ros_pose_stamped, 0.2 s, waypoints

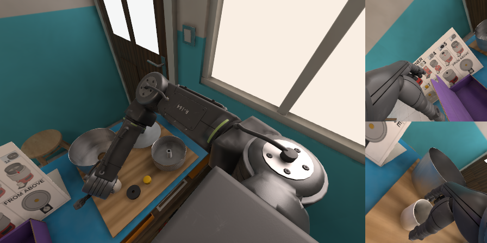R 472 -18 77, -1 -1 -100, 99 -16 0, 72, tips 13 -4 105, 17 79 107, 3 82 105, -10 83 102, -24 85 87. L 451 347 364, 0 0 -100, -100 0 0, 81, tips 13 10 103, 18 -89 104, 3 -90 105, -11 -90 102, -24 -88 86. Base. Head -47 47. Camera 108 -57 667, 46 -50 -73, -73 -68 0
right_pose: {position: {x: 0.4722, y: -0.0177, z: 0.0767}, orientation: {x: 0.762, y: 0.647, z: -0.004, w: 0.000}}
right_gripper: {position: 0.0721}
right_thumb: {thumb_x: 0.0128, thumb_y: -0.0040, thumb_z: 0.1046}
right_index: {index_x: 0.0173, index_y: 0.0795, index_z: 0.1070}
right_middle: {middle_x: 0.0034, middle_y: 0.0820, middle_z: 0.1052}
right_ring: {ring_x: -0.0104, ring_y: 0.0826, ring_z: 0.1022}
right_little: {little_x: -0.0236, little_y: 0.0847, little_z: 0.0874}
left_pose: {position: {x: 0.4508, y: 0.3472, z: 0.3636}, orientation: {x: 0.707, y: -0.707, z: 0.000, w: 0.001}}
left_gripper: {position: 0.0806}
left_thumb: {thumb_x: 0.0126, thumb_y: 0.0104, thumb_z: 0.1033}
left_index: {index_x: 0.0177, index_y: -0.0891, index_z: 0.1042}
left_middle: {middle_x: 0.0033, middle_y: -0.0896, middle_z: 0.1052}
left_ring: {ring_x: -0.0105, ring_y: -0.0901, ring_z: 0.1021}
left_little: {little_x: -0.0237, little_y: -0.0879, little_z: 0.0857}
base: {forward: 0.0000, left: 0.0000, turn_left: 0.000}
head: {pan: -0.821, tilt: 0.820}

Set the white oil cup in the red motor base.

right_pose: {position: {x: 0.4725, y: -0.0175, z: 0.0676}, orientation: {x: 0.762, y: 0.647, z: -0.003, w: 0.000}}
right_gripper: {position: 0.0663}
right_thumb: {thumb_x: 0.0127, thumb_y: 0.0005, thumb_z: 0.1046}
right_index: {index_x: 0.0175, index_y: 0.0829, index_z: 0.1059}
right_middle: {middle_x: 0.0034, middle_y: 0.0769, middle_z: 0.1052}
right_ring: {ring_x: -0.0104, ring_y: 0.0774, ring_z: 0.1022}
right_little: {little_x: -0.0236, little_y: 0.0848, little_z: 0.0874}
left_pose: {position: {x: 0.4509, y: 0.3473, z: 0.3633}, orientation: {x: 0.707, y: -0.707, z: 0.000, w: 0.001}}
base: {forward: 0.0001, left: 0.0000, turn_left: 0.000}
